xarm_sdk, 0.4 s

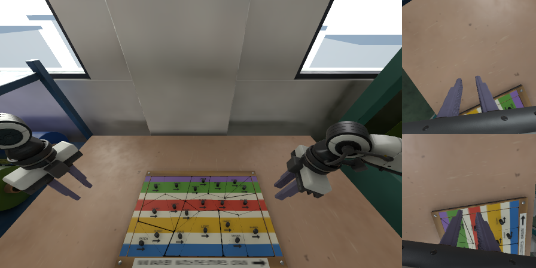R 366 -269 114, 4 13 -99, -95 31 0, 31. L 359 398 129, 0 -1 -100, 94 -34 0, 31. Base. Head 0 42. Camera 154 0 564, 74 0 -67, 0 -100 0
right.set_servo_cartesian([365.5, -268.9, 113.7, -179.9, 7.9, -108.3])
right.set_gripper_position(204)
left.set_servo_cartesian([358.6, 397.5, 129.0, -180.0, 0.3, 70.2])
left.set_gripper_position(209)
base.move(0.0, 0.0, 0.0)
head.move(0.1, 42.0)

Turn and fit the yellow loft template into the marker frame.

right.set_servo_cartesian([365.6, -362.4, 126.6, -180.0, 2.1, -108.2])
base.move(-0.1, 0.0, 0.0)
